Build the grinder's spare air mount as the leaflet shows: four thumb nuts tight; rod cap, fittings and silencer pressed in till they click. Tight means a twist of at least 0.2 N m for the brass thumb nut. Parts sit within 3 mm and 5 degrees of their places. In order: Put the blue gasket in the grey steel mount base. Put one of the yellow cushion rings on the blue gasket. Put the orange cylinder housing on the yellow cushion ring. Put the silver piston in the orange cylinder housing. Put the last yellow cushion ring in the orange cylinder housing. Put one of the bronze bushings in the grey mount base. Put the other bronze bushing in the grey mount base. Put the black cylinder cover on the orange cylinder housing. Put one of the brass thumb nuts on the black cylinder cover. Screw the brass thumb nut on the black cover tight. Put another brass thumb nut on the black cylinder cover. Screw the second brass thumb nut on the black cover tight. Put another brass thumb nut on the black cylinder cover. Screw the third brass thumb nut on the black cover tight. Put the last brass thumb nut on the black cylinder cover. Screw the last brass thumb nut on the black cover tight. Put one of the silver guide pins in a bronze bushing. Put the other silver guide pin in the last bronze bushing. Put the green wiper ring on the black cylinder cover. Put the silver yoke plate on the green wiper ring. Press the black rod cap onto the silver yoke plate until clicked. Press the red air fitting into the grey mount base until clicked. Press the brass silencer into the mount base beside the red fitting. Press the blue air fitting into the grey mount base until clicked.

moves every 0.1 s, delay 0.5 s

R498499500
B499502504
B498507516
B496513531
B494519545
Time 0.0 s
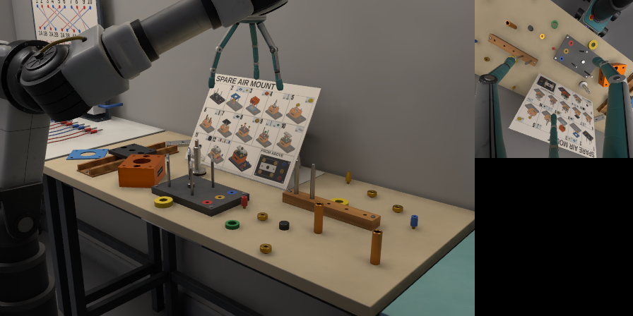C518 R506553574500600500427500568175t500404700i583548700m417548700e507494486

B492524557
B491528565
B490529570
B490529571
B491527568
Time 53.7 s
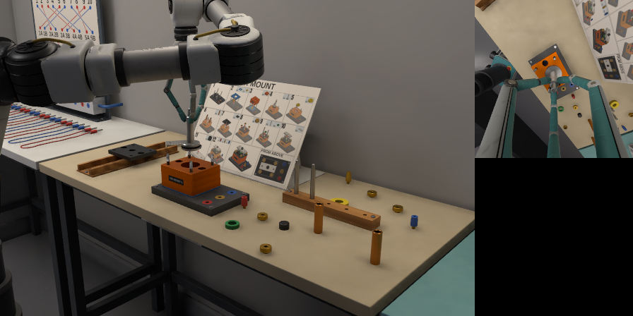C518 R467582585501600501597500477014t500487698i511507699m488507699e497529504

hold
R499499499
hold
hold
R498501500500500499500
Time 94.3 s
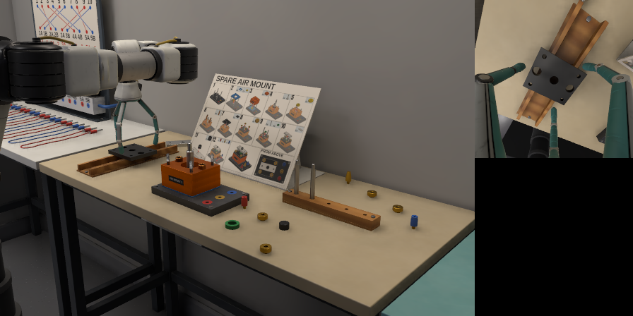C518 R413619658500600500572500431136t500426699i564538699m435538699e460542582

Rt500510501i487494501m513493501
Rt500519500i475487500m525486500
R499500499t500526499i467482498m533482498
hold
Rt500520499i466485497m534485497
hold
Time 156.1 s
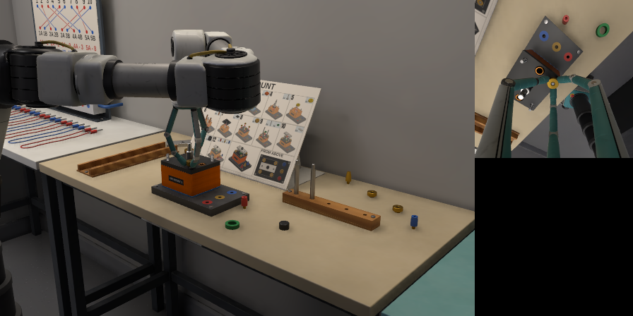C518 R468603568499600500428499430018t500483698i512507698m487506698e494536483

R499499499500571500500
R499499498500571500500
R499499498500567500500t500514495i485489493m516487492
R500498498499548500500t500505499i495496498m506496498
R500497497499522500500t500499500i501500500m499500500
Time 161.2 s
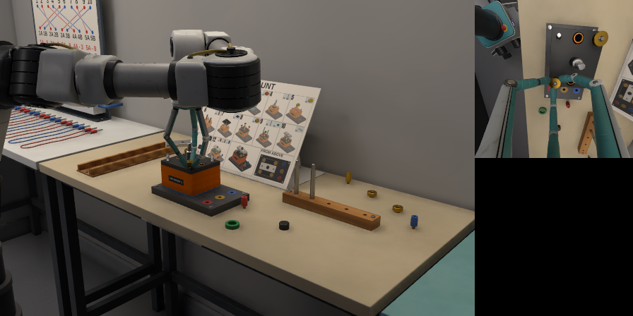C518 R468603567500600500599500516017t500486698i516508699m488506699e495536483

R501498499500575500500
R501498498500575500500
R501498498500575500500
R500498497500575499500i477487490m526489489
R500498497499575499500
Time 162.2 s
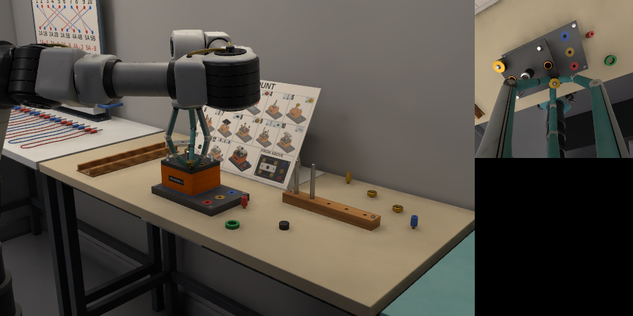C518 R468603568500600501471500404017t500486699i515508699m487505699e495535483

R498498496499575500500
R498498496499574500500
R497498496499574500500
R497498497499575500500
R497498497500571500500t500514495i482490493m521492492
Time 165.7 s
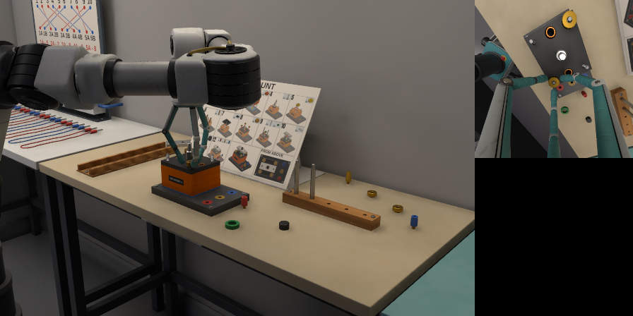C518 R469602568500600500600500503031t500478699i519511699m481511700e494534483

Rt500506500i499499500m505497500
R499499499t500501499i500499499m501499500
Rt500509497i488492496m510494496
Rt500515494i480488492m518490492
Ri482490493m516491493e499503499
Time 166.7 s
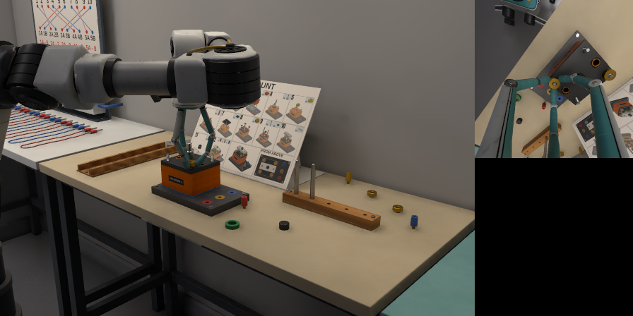C518 R469603568500600500552500585019t500486699i515509700m486508699e494534483

hold
R499498500500522500500
R499498500500545500500
R499499500500563499500i472487488
R499499500500571499500
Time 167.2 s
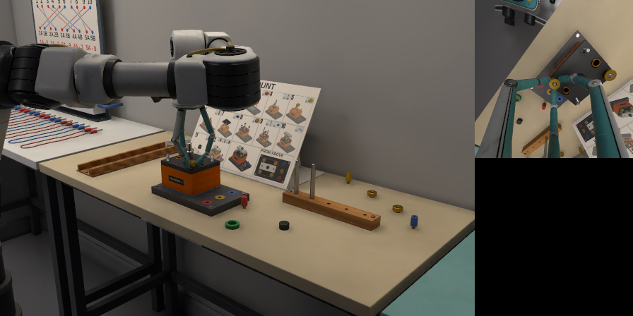C518 R469603568500600500553500585018t500486699i514508699m487508699e495535483

R499499499500573499500
R500499499500574500500i471489488m525483488
R500499499500575500500
R500499499500575500500
R500499498500575500500
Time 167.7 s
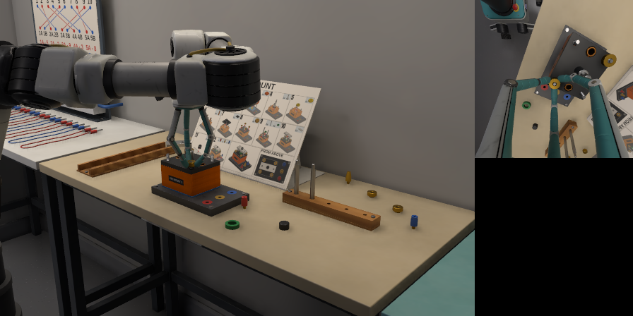C518 R468603568500600500585500553018t500486699i515507699m487509699e495535483

R500499498500575500500
R500499498500575500500
R500499498499575500500
R499499497499575500500
R499499497499575500500
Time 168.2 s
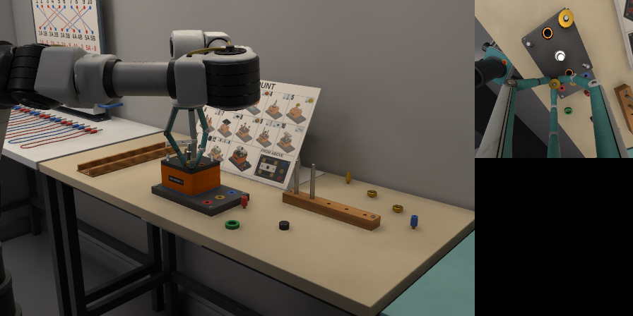C518 R468603568500600500590500457018t500486699i514508699m487508699e495535483

R499499497499575500500i472490489m526485488
R498498497499575499500
R498499497500575500500
R497499498500575500500i475488490m528487488
R497499498500575500500
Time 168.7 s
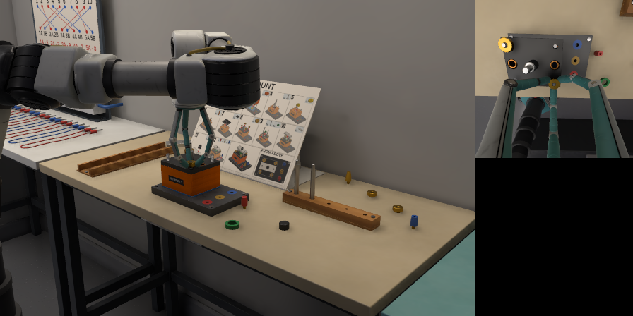C518 R469603568499600500511500401018t500486699i514508699m486507699e495535483

R497499498499575500500
R497499499499574500500i476486490m529488488
R497499499500574500500
R497499499500574500500
R497499499500575500500
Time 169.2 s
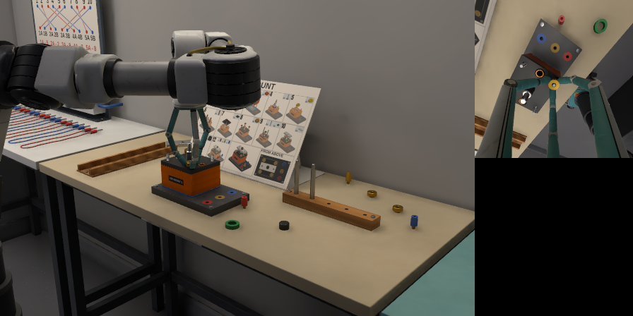C518 R469603568500600501421500439018t500486699i511510699m484506699e494534483

R498499499500575500500
R498498499500571500500t500515495i481490492m522490491e500501498
R498498500500550500500t500505499i493497498m507496498
R498498500500523500500t500499500i501500500m499500500
R498497500500487500500t500499500i501500500m499500500
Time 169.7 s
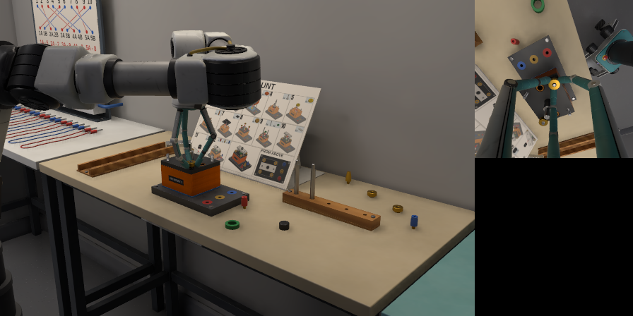C518 R469603568500600500406500534018t500486699i513509699m485507699e494534483

R498496499500459500500t500499500i501501500m498501500
R499496499500440500500t500498500i501501500
R499496500500431500500t500496500i504502500m497502500
R499497500500428500500t500495500m498502500
R498497500500427500500m499502500
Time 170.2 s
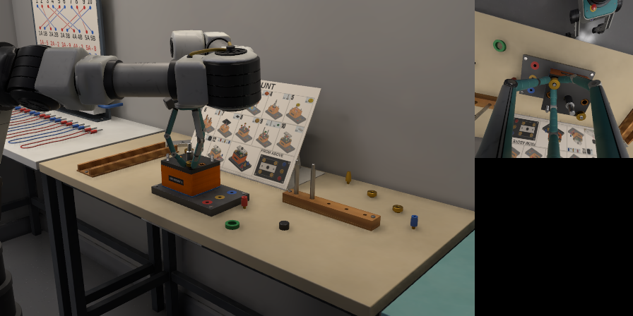C518 R469603568500600500450500587021t500484699i515509700m484508700e495535483

R498497500500427500500m500501500
R498498499500427500500
R499499499500426500500
R499499499500426500500i500499500
R499498500501426500500
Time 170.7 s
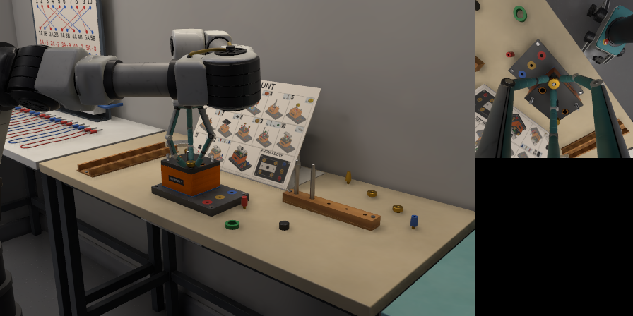C518 R469602568500600500403500523031t500479699i518511700m480510700e495535483

R499498500501427500500
R498498500501427500500
R498499499500427500500
R498499499500426500500
R499499500500426500500
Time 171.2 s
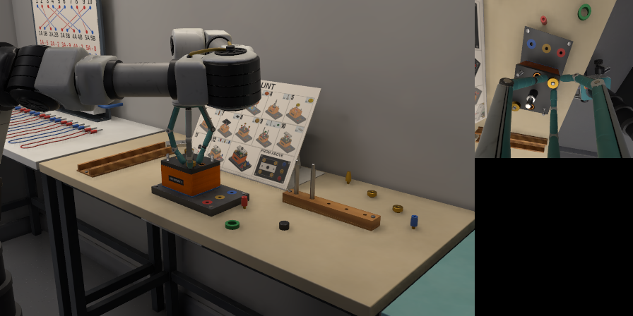C518 R469602568500600500428499431031t500478699i519511700m481511700e495535483

R499499500500426500500
R499499500500427500500
R498499500500427500500
R498498499501427500500
R498499499501426500500
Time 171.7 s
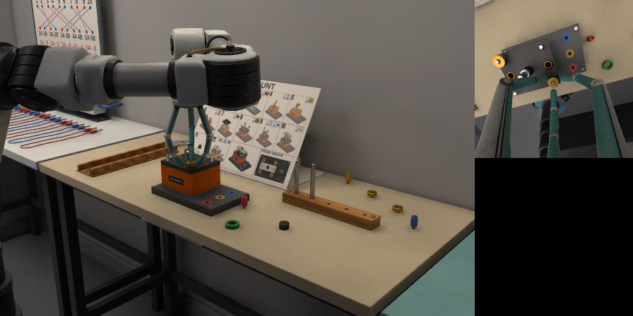C518 R469602568500600500520500402031t500478699i519511700m481511700e495535483

R499500499500426500500
R499501500500426500500
R499501500500427500500
R499501500500427500500
R498501499500430500500t500503500i497498500m503499500
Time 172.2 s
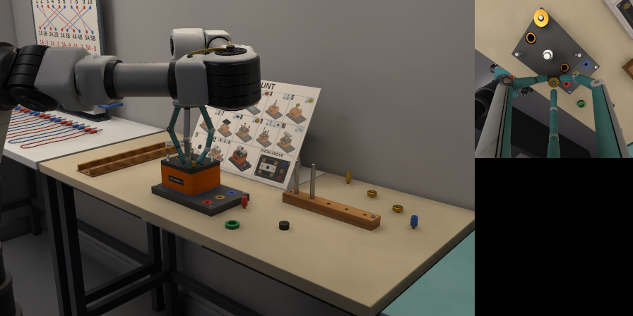C518 R469602568500600500593500463031t500478699i519511700m481511700e494534483

R498501499500446500500t500508500i495497500m508496500
R498500500500466500500t500510500i495497500m505497500
Rt500505500i499500500m505497500
Rt500503499i494496498m506497498
Rt500510496i484489494m517492494
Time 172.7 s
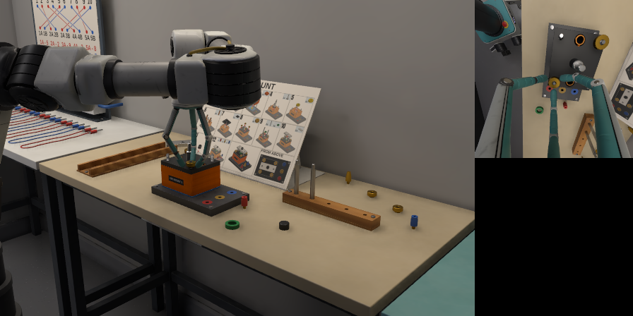C518 R469603568500600500581500558031t500478699i518511700m481511700e494534483

Rt500514494i480486491m521490491
Ri481487492
hold
R498498499500504500500m520492492
R498498499500522500500i482487492
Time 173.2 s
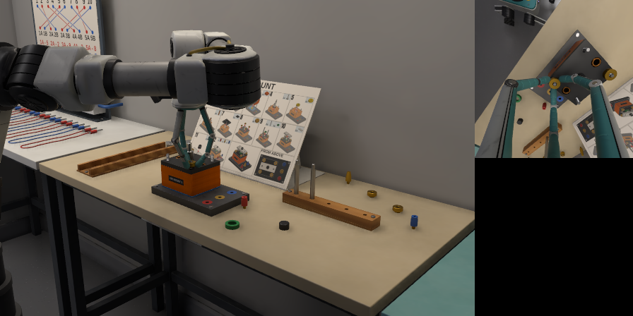C518 R469603568500600500553500585020t500485700i515510700m485508700e495534483

R498498500500544500500
R498498500500561500500
R498498500500570500500i479489492
R498498500500573500500t500514495i477489491m519489492
R499498500500574500500t500516495i475488490m521488491
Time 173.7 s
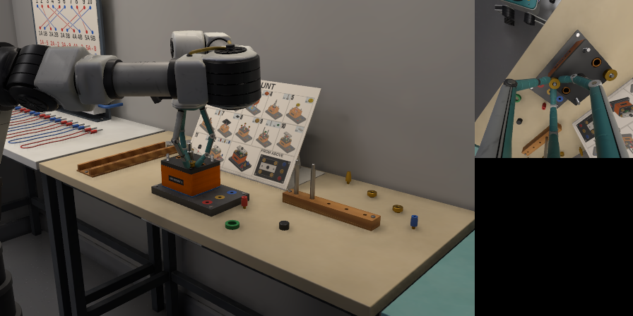C518 R469603568500600500555500584018t500486698i514509700m486507699e494534483

R499498500500574499500t500517494i473487489m522487490
R499498500500575499500
R499498500500575499500t500519493i471487488m524487490
R500498500500575500500i471486487m524487489
R500498499500575500500
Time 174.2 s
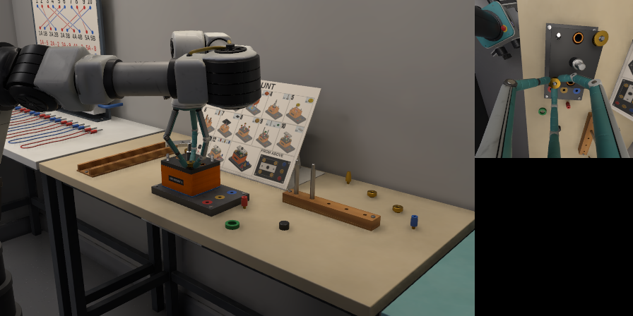C518 R469603568500600500599500516018t500486699i516508700m488508699e494534483

R501498499500575500500
R500498499500575500500
R500498498500574500500
R500498498499574500500
R500498498499575500500
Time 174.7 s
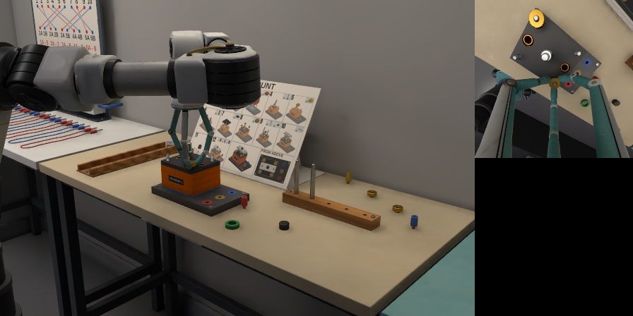C518 R468603568500600500566500425018t500486699i515507700m488507699e494534483

R500499498499575500500i472487488m525488489
R500498497499575499500
R499498497499575499500
R499498497499575500500
R499498497500574500500
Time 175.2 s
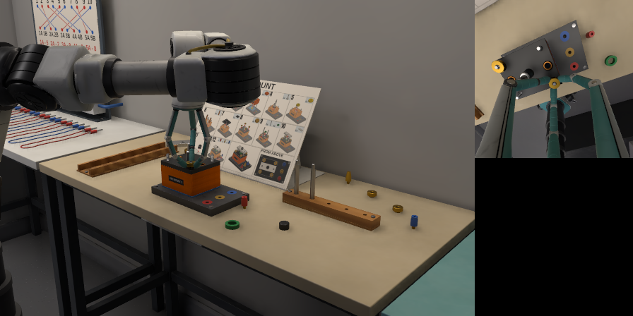C518 R468603568499600500471500404018t500485699i515507699m487507699e494534483

R498498497500574500500
R498498497499574500500e500500498
R498499497499575500500
R498499497499575500500
R497498497500571500500t500514495i479489492m520491492
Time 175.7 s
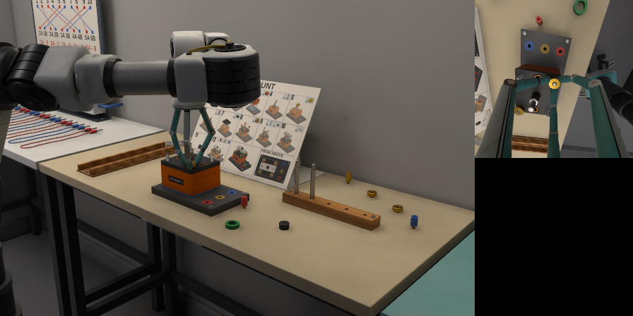C518 R469603568500600500403500475017t500486699i514508699m487507699e494533483

R497498498500550500500t500505499i493496498m507497498
R497497498500523500500t500499500i501500500m499500500
R497497499499487500500t500498500m499500500
R497496499499458500500t500498500i501501500m499500500
R498496500500440500500t500498500i502501500m500500499
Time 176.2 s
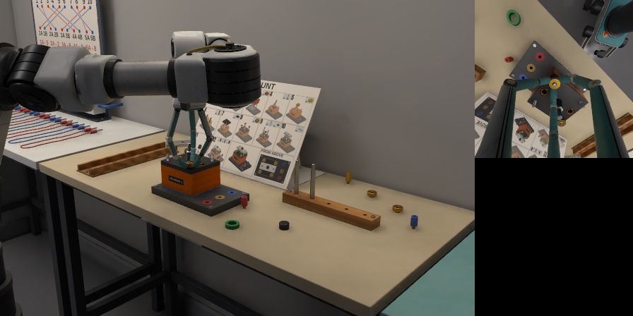C518 R469603568500600500427500569017t500486698i514509699m487507699e494534483

R498496499500431500500t500497500i503502500m499502499
R499497499500428500500t500497500i502501500
R499497499500427500500
R499498500500427500500
R498498500500427500500m499500500
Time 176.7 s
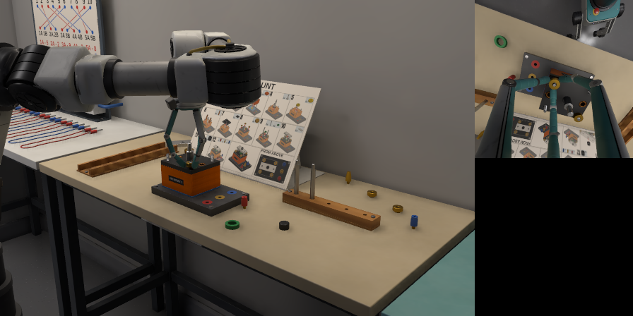C518 R469603568500600500431500572024t500484699i516510700m483508700e494534483

R498498500500426500500t500499500m499501500
R498498500500426500500
R499498500500426500500t500498501i501500500
R499499500500427500500
R499499500501427500500e500499496
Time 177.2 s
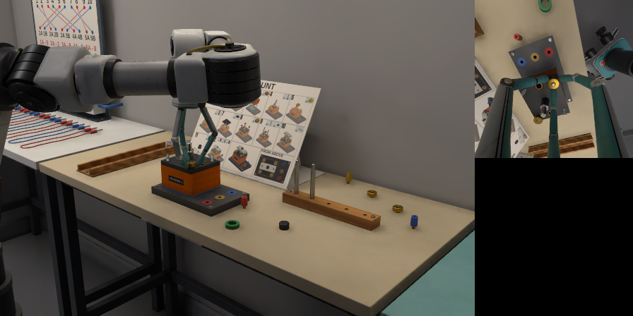C518 R469602568500600500401500484029t500480699i518511700m482510699e494534483

R498499499501427500500
R498498499501426500500
R498499499500426500500
R499499500500426500500
R499499500500427500500
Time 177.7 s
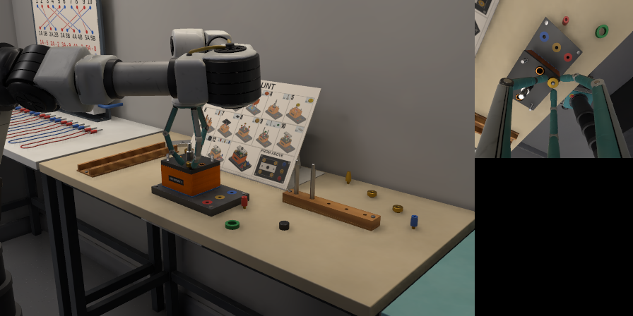C518 R469602568500600499461499408031t500478700i519511700m481511699e495534483

R499498499500427500500
R498498499500427500500
R498499500500426500500
R498500500500426500500
R499501500500426500500
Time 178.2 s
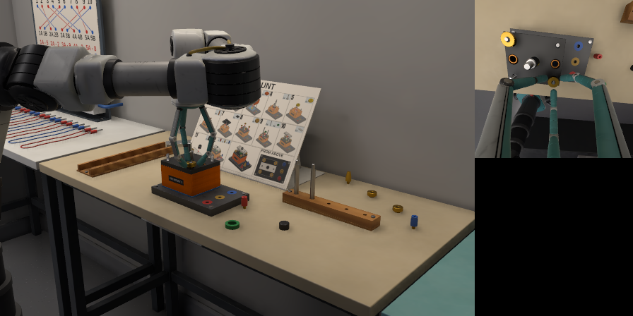C518 R469602568500600500556500417031t500478700i519511700m481511699e495534483

R499501499500427500500
R499501499500427500500
R498501499500430500500t500503500i497498500m502499501
R498501500500446500500t500506500i495497500m507496501
R498500500500466500500i495497500m509495500
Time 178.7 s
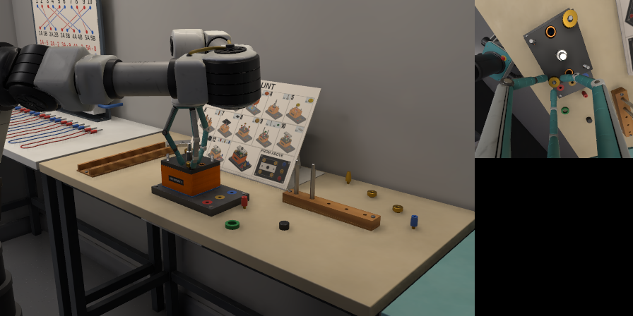C518 R469602568500600500600500503031t500478700i519511700m481511699e495534483

Rt500506500i500499500m506497500
Rt500502500i497498499m503499499
Rt500509497i487492495m513494495
Rt500514494i479488491m521489491
Rt500514494
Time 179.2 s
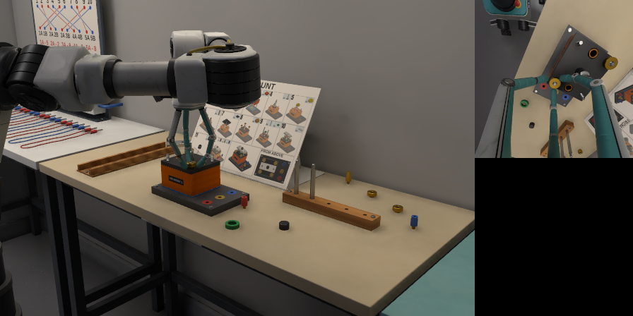C518 R469603568500600500560500580023t500483700i517510700m485508700e494534483

Ri480489492m521489491
Ri479489492
Rt500514495m522489491
Ri478489491
R498497501t500515495m523488490
Ri477488491
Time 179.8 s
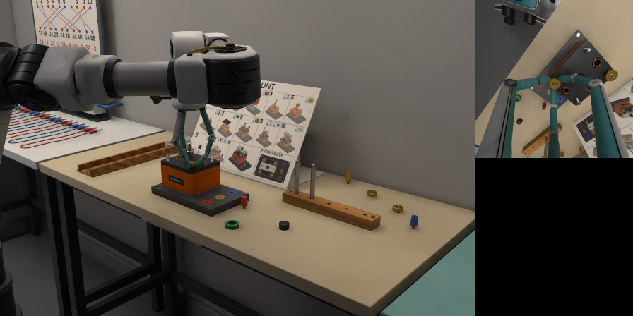C518 R469603568500600500553500585018t500486699i515509699m487507700e494534483

Rm524488490
Rt500518493i474487489m527487488
Rt500519493i473486488m528486487
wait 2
R499498500500522500500m528488487
R499498500500545500500
R499498500500563500500i474484488m529489487
R499497500500571500500
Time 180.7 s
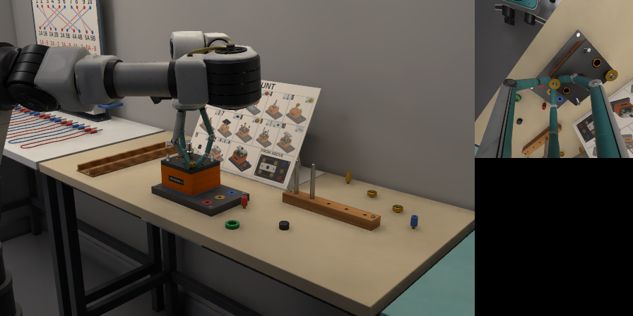C518 R469603568500600500553500585018t500486699i514509699m487506700e495534483

R499497500500573500500
R499498500500574499500m528490488
R499498500500575499500
R499498500500575499500
R500498500500575499500
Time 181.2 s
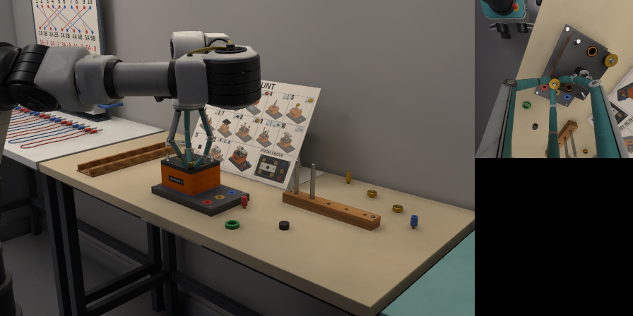C518 R469603568500600500585500553017t500486699i514509699m487505699e495534483

R500498500500575499500
R500498499500575499500
R500498499500575500500
R500498499500575500500m529490488
R500498498500575500500e500499497
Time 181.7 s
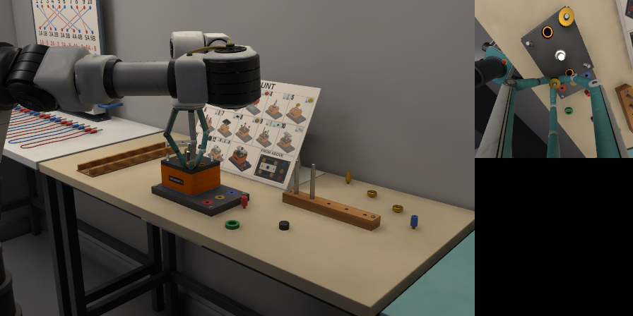C518 R468604568500600500590500457018t500486699i515509699m487506699e495534483

R500498498500574499500
R500498498500574499500
R500498497499574500500
R499498497499575500500
R499498497499575500500m529491488
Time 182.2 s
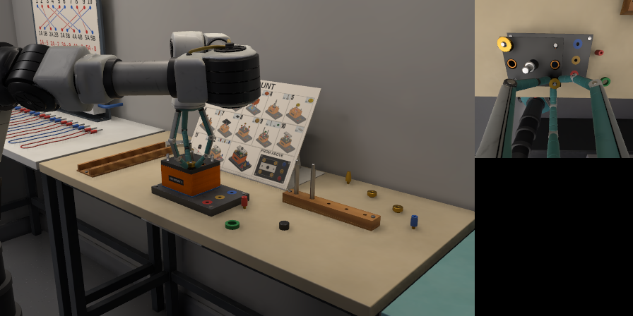C518 R468604568499600500510500401018t500486699i515509699m487506699e495534483

R499498497499575500500
R498498497500575500500
R498498497500575500500
R497498497500574500500
R497498497499574500500
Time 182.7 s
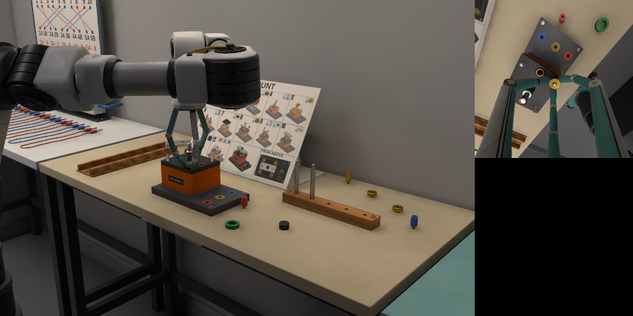C518 R469604569500600500421500438018t500486699i514509699m487506699e495534483

R497498498499574500500
R497498498499571500500t500514495i479489492m522493491
R497497498500550500500t500505499i493496498m508498498
R496497499500523500500t500499500i500501500m499500500
R496496499500488500500t500499500i500501500m499499500
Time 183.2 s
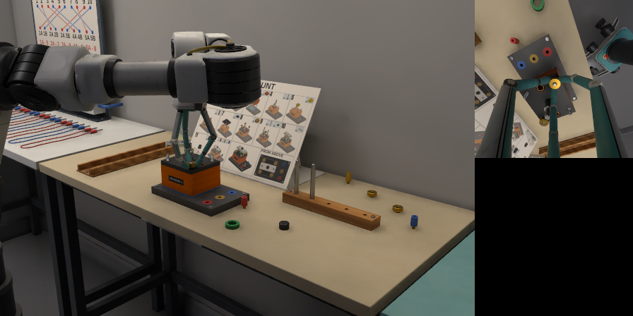C518 R469604568500600501406500535017t500486698i515509699m487506699e494534483

R497496500500460500500t500498500i501502500m499499500
R498496500500442500500t500498499i502502499m499500499
R499496499500434500500t500497499i503502499m498501499
R499497499500430500500i502501500m499502499
R499497499500429500500t500499500m499501499
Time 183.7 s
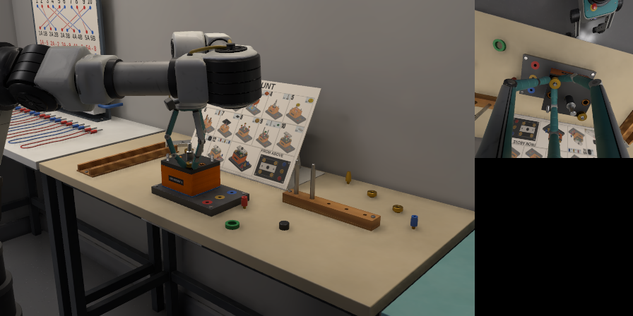C518 R469603568500600500450500587021t500484699i516509700m485508700e495534483

R498498500500429500500t500500501m498502500
R498498500500429500500t500499501
R498498500500429500500m499501501
R499498500500429500500t500498500
R499499500500429500500
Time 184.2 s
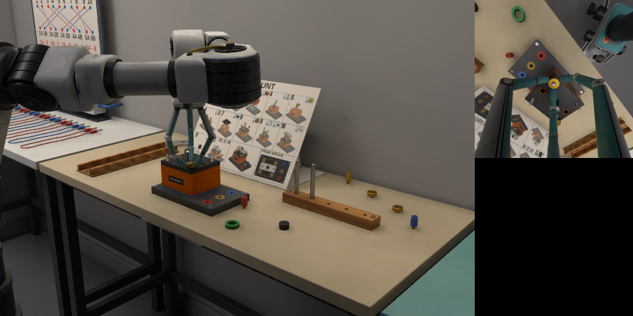C518 R469602568500600500403500526028t500480698i519511699m483509699e494534483

R499499500500429500500
R499500499500429500500
R498501499501429500500
R498501499501429500500e500499496
R498501499501429500500
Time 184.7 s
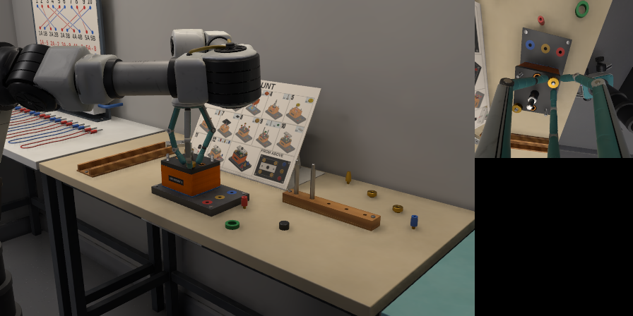C518 R469602568499600500424499435031t500479699i519511699m481511700e495534483

R499501500500428500500
R499501500500432500500t500501501i498498500m503499500
R498501500500448500500t500507501i493496500m505498500
R498500500500468500500t500510500i491495500m505498500
R498499499500484500500t500506500i496498500m505497500
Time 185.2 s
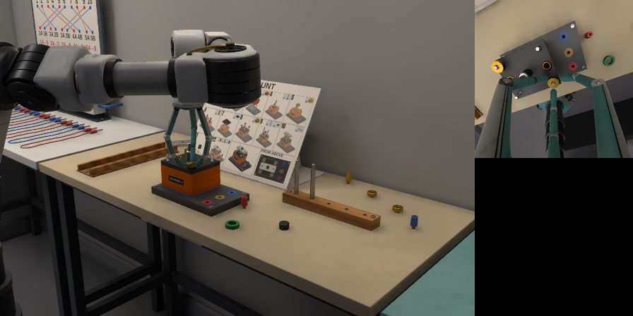C518 R469603568500600500510500401031t500478699i519511699m481511700e495534483

Rt500500499i501500500m505497500
Rt500509497i490493496m510495496
Rt500517494i480487492m518491492
R499499500t500517494i479487491m517491492
hold
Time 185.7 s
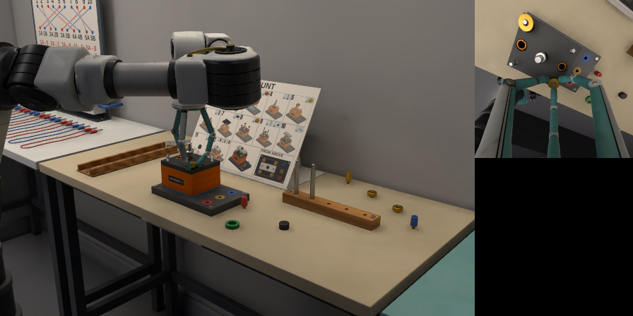C518 R469603568500600500574500433021t500483700i514509700m485509700e495535483

hold
Rm517492493
R499498500500504500500t500521493i474483488m523489490
R499498500500512500500t500522492i473482487m525488489
R499498500500519500500t500523491i471481486m527487488
R499498499500524499500t500526489i467479483m530484485
R499498500500526499500t500529488i463478480m533482483
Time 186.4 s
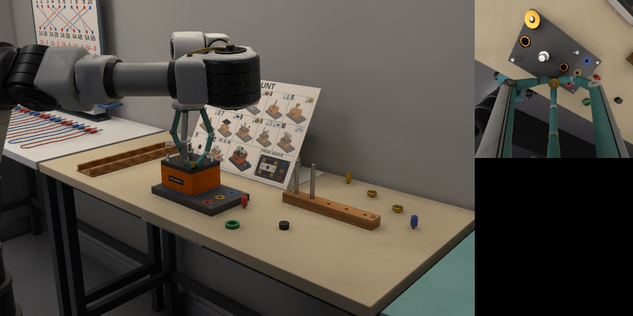C518 R469604568500600500577500436018t500485699i513509699m487507699e495535483

R500498500500526499500t500530488i461477479m534481482
R500498500501526500500i461478480
R500498499501527500500
R500498499500527500500
R500498499500527500500
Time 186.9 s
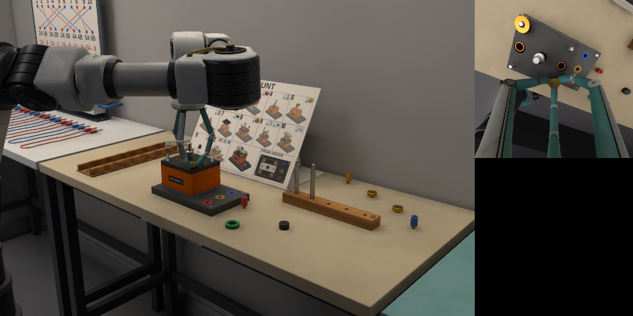C518 R468604568500600500560500420017t500485699i514508699m489507699e495535483

R500498499500527500500
R500498499500527500500
R501498499500527500500i459480479m532479482
R501498499500527500500
R501498499500527499500t501530488i458482479m531479483
